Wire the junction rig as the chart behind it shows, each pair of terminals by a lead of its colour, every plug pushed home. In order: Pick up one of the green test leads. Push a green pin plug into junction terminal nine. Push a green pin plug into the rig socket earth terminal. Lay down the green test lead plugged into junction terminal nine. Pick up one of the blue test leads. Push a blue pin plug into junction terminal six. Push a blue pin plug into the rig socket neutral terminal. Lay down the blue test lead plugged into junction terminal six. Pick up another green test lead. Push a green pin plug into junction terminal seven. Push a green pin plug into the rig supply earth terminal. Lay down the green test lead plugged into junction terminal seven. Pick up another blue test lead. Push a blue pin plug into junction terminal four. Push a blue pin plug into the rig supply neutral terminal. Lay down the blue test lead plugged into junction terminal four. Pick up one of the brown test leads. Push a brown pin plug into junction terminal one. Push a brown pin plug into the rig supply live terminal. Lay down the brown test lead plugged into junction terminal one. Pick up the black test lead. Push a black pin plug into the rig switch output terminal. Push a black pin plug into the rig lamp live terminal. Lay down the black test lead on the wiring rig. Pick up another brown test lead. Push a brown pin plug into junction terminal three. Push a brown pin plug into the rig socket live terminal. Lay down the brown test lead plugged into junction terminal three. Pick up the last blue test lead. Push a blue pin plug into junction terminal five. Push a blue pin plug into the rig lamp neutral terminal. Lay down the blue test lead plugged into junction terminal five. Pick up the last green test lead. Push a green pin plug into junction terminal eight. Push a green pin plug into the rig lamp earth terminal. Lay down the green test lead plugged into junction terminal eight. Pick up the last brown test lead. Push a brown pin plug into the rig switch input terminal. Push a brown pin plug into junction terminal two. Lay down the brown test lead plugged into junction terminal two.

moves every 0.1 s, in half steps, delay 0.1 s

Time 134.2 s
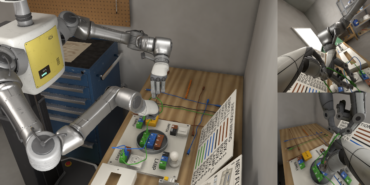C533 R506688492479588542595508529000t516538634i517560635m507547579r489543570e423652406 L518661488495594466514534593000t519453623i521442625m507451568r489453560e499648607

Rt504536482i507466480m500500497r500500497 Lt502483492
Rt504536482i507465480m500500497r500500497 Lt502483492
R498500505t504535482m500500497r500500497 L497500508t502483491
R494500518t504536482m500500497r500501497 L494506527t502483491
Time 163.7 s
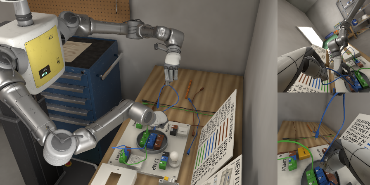C533 R517714501486593534590497544000t517543634i518563635m507548568r489547560e430664421 L533663513495594467514534593000t519454623i519442624m507451568r489453560e495639625

R497498499t505536481 Lt502484492
Rt505536481 Lt502484492
Rt505536481 Lt502484492
Rt505536481 Lt502484492
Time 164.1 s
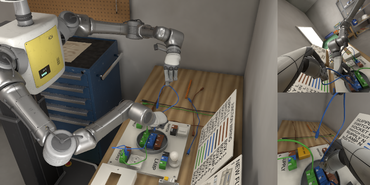C533 R517714501486593534590497544000t517543634i518563635m507548568r489547560e430664421 L533663513495594467514534593000t519454623i519442624m507451568r489453560e496639625

Rt505536481 Lt502484492
Rt505536481 Lt502484492
Rt505536481 Lt502484492
R497504497503500501500t505536481 Lt502484492
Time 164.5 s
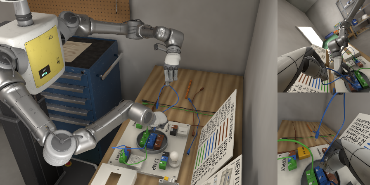C533 R517714501486593534590497544000t517543634i518563635m507548568r489547560e430664421 L533663513495594467514534593000t519454623i519442624m507451568r489453560e496639625

R497514497t505536481 Lt502484492
R498520496t505536481 Lt502484492
R497520499t505536481 Lt502484492
R497518499t505536481 Lt502484492
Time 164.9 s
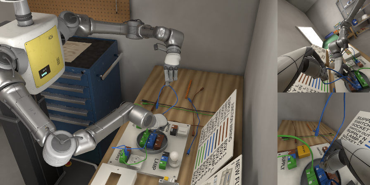C533 R518717501486593535590497544000t517543634i518563635m507548568r489547560e429665421 L533663513495594467514534593000t519454623i519442624m507451568r489453560e496639625

R496516500t505536481 Lt502484492
R496512500t505536481 Lt502484492
R496508500t505536481 Lt502484492
R497506499t505536481 Lt502484492
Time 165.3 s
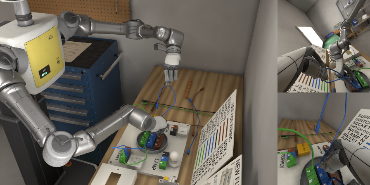C533 R517720501486593535590497544000t517543634i518563635m507548568r489547560e429666422 L533663513495594467514534593000t519454623i519442624m507451568r489453560e496639625

Rt505536481 Lt502484492
Rt505536481 Lt502484492
Rt505536481 Lt502484492
Rt505538479i507462479 Lt502484492
R496506500t505539478i507461478 Lt502484492
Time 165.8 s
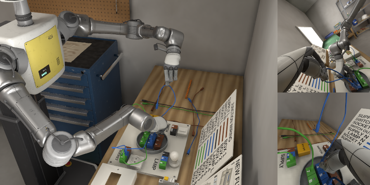C533 R518720501486593535590497544000t517543634i518563635m507548568r489547560e429667422 L533663513495594467514534593000t519454623i519442624m507451568r489453560e496639625

R494514501t505539478i508461477 Lt502484492
R493518499t505539478i508460477 Lt502484492
R493520499t505539478 Lt502484492
R493524499t505539478 Lt502484492
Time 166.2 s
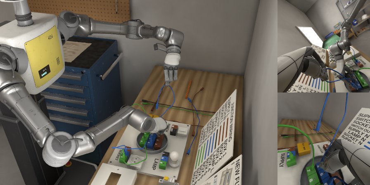C533 R517722501486593535590497544000t517543633i517564635m507548568r489547560e428668423 L533663513495594467514534593000t519454623i519442624m507451568r489453560e496639625

R493524499t505539478 Lt502484492
R493520499t505539478 Lt502484492
R493520499t505539478 Lt502484492
R493520499t505538478 Lt502484492
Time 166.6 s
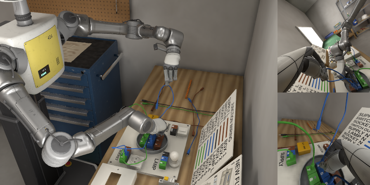C533 R517723501487593535590496544000t517544633i517564635m507548568r489547560e428668423 L533663513495594467514534593000t519454623i519442624m507451568r489453560e496639625

Rt505538478 Lt502484492
Rt505537479i508461478m500501499 Lt502484492
R495512498t503530485i506468484 Lt502484492
R496504500t502522491i504475490r499500499 Lt502484492
R498500501t501515495i503482494 Lt502484492
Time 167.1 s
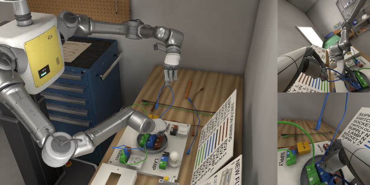C533 R517723501486593535590497544000t517544633i520565636m507549567r489547560e428668423 L533663513495594467514534593000t519454623i519442624m507451568r489453560e496640625

R498496501501500502500t501511496i500486495 Lt502484492
R496492502t501509497i496489496 Lt502484492
R498492501t502508498i499491497r500500501 Lt502484492
Rt501506498i500492498m500500501 Lt502484492
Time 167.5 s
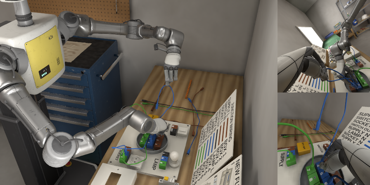C533 R517722501485592535590497544000t517542634i517565636m507549567r488547559e429668423 L533663513495594467514534593000t519454623i519442624m507451568r489453560e496639625

R497494499i501494498m500499502r501499502 Lt502484492
Rt502506498m500499503r501499502 Lt502484492
Rt502505499i501495499r500499502 Lt502484492
Rm499500503r500499502 Lt502484492
Ri500495499r500499502 Lt502484492
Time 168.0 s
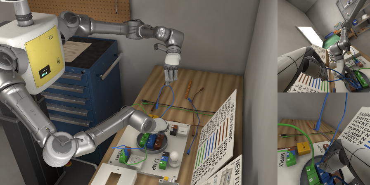C533 R517722501485592535590497544000t517541634i517565636m507548571r489545563e429667423 L533663513495594467514534593000t519454623i519442624m507451568r489453560e496639625

Rt502505499m500499502r500499502 Lt502484492
R497494499t502504499m500499502r500500502 Lt502484492
Rt502504499 Lt502484492
Rt502504499r500500501 Lt502484492
Rt502504499m500500501 Lt502484492
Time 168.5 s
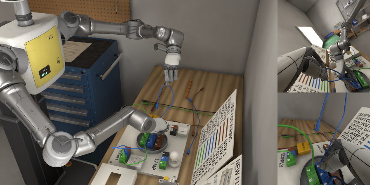C533 R517722501485592535590497544000t517541635i517565636m507547574r489545565e429667423 L533663513495594467514534593000t519454623i519442624m507451568r489453560e496639625

Rt502504499 Lt502484492
Rt501503499i500497499 Lt502484492
Rt500501500i500499500 Lt502484492
R499492498t500499500i500501500m500500499 Lt502484492
R501482491e508484494 Lt502484492
R504466483500502500500t500499500i500501500e509474485 L497498497t502484492
R506446473500504500500t500498500i500502500m500500501 L493498490t502484492
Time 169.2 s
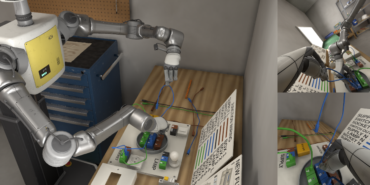C533 R518718499486592536590497543000t517540635i517566636m507547573r489545565e429665421 L533663513495594467514534593000t519454623i519442624m507451568r489453560e496639625

R507428466498506501500t499493500i499504500m500500502r500499503 L491498478t502484492
R506418463498508501500t498491499i499507499m500500505r500499504 L486498462t502484492
R499418457498510501500t499492499m500500505r500499504 L482498447t502484492
R492426445498512501500i500502500r500500503 L477498431t502484492
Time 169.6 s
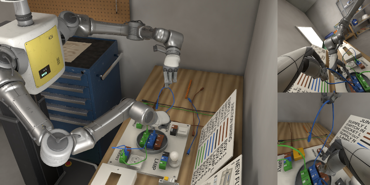C533 R520703492487593535592498538012t515532634i516572635m507547578r489544569e429657414 L531663506495594467514533593000t519454623i519442624m507451568r489453560e497640620

R487440434498512501500m500500502r500500502 L475498421t502484492
R484458431498512501500i500499500 L474498420t502484492
R484472442499510503500 L476498428t502484492
R487484460499508503500 L480498443t502484492
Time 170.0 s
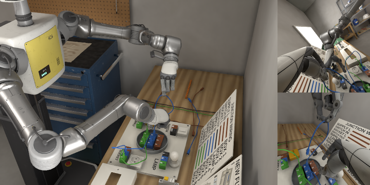C533 R517694479490593535595499530013t515530634i516572635m507547580r489544571e423651406 L527663490495594467514533593000t519454623i519442624m507451568r489453560e501642608

R491490478 L485498459t502484492
L492498475t502484492
R497498499 L495498487t502484492e505494485
R499498503 L496498495t502484492e503494492
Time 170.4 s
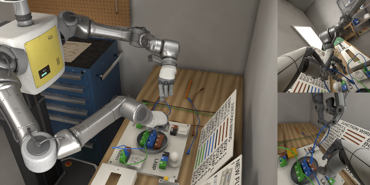C533 R516692475490593535596500528013t515530634i516572635m507547580r489544571e421650404 L525663484495594467514533593000t519454623i519442624m507451568r489453560e502642603

Lt502484492
Lt502484492
Lt502484492
Lt502484492
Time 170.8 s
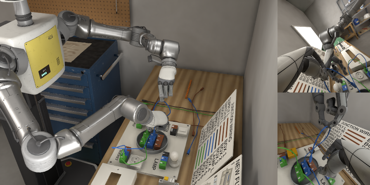C533 R516692475490593535596500528013t515530634i516572635m507547580r489544571e421650404 L525663483495594467514533593000t519454623i519442624m507451568r489453560e502641603

Lt502484492
R499500503 Lt502484492
L497498503t502484492
Lt502484492
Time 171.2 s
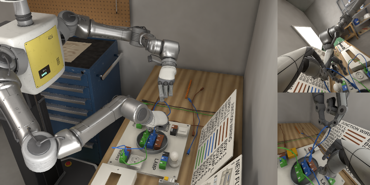C533 R517693476490593535596500528013t515530634i516572635m507547580r489544571e421650404 L525663483495594467514534593000t519454623i519442624m507451568r489453560e502641603

Lt502484492
Lt502484492
Lt502484492
Lt502484492
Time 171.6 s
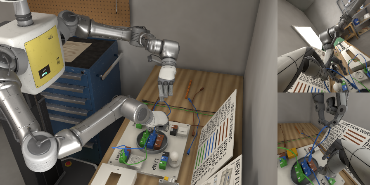C533 R517693476490593535596500528013t515530634i516572635m507547580r489544571e421650404 L525663484495594467514534593000t519454623i519442624m507451568r489453560e502641603

R496498502t500498500i500502500 Lt502484492
R497500512498500505500t499495500i500505500 Lt502484492
R496500526498500512500i500504500 Lt502484492
R492500543500500515500 Lt502484492
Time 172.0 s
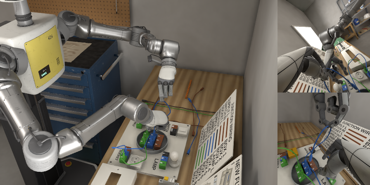C533 R516693478486593534596504528019t514526634i516576635m507547580r489544571e424650406 L525663484495594467514533593000t519454623i519442624m507451568r489453560e502641603

R488498557500500515500 Lt502484492
R488498553498500512500 Lt502484492
R489498535 Lt502484492
R492498517 Lt502484492
